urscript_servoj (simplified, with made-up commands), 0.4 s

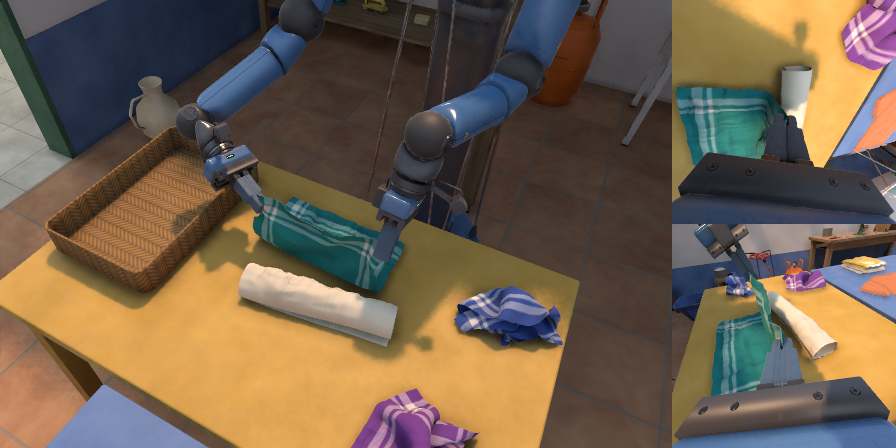R joints 18 24 49 69 -84 67, 596 -169 118, 29 88 -37, 96 -27 12, 2. L joints -13 14 88 0 -79 -76, 597 98 129, 38 -8 -92, 92 3 38, 5. Torso joints 763. Base. Camera 1155 291 810, -61 -32 -72, -48 88 2
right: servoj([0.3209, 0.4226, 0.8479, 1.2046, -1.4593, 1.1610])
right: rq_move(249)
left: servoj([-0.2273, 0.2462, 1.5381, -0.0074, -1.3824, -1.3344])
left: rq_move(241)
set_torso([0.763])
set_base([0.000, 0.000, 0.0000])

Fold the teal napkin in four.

right: servoj([0.3189, 0.4464, 0.8285, 1.1440, -1.5092, 0.9232])
right: rq_move(255)
left: servoj([-0.2369, 0.2047, 1.5725, -0.0162, -1.3442, -1.3257])
left: rq_move(255)
